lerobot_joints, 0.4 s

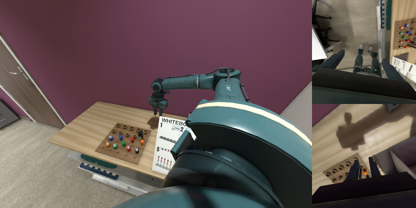R joints 100 84 -114 99 89 -75 99, 386 -478 171, 0 0 -100, -99 -10 0, 29. L joints 125 38 -97 105 -59 97 -113, 393 140 443, 0 0 -100, 0 -100 0, 110. Torso joints 481. Base. Head -52 36. Camera 83 -69 624, 50 -64 -59, -79 -62 0
{"right_j1.pos": 99.6, "right_j2.pos": 83.9, "right_j3.pos": -114.4, "right_j4.pos": 99.3, "right_j5.pos": 88.6, "right_j6.pos": -75.2, "right_j7.pos": 99.4, "right_grip.pos": 26, "left_j1.pos": 125.4, "left_j2.pos": 38.2, "left_j3.pos": -97.2, "left_j4.pos": 104.8, "left_j5.pos": -59.5, "left_j6.pos": 97.4, "left_j7.pos": -113.1, "left_grip.pos": 100, "t1.pos": 480.7, "forward.pos": 0.0, "left.pos": 0.0, "turn_left.pos": 0.0, "pan.pos": -52.0, "tilt.pos": 36.0}

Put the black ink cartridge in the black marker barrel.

{"right_j1.pos": 97.7, "right_j2.pos": 69.5, "right_j3.pos": -118.5, "right_j4.pos": 103.9, "right_j5.pos": 87.5, "right_j6.pos": -68.5, "right_j7.pos": 118.1, "right_grip.pos": 26, "left_j1.pos": 125.1, "left_j2.pos": 38.3, "left_j3.pos": -97.4, "left_j4.pos": 105.2, "left_j5.pos": -59.8, "left_j6.pos": 97.0, "left_j7.pos": -113.0, "left_grip.pos": 100, "t1.pos": 484.5, "forward.pos": 0.0, "left.pos": 0.1, "turn_left.pos": 0.0, "pan.pos": -52.0, "tilt.pos": 36.0}
